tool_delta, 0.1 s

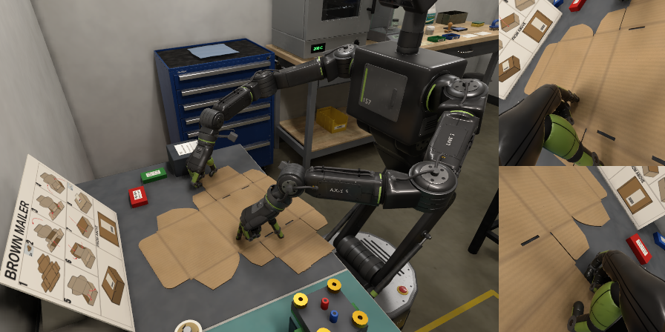R -171 687 924, 9 99 11, -59 14 -79, 25, tips 16 20 106, 16 75 108, 6 43 74, -10 40 66, -21 39 59. L 8 668 642, 11 99 -1, 99 -11 -7, 72, tips 15 12 123, 16 -106 124, 6 -43 74, -10 -40 66, -21 -39 60. Base. Camera 687, -2 56 83, 100 3 0

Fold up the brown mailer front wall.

R507486503501500500499t500500500i500497499r500500500l501500500 L499501505498500500499t500500500i500500501m500500500r500500500l500500500 B500500500
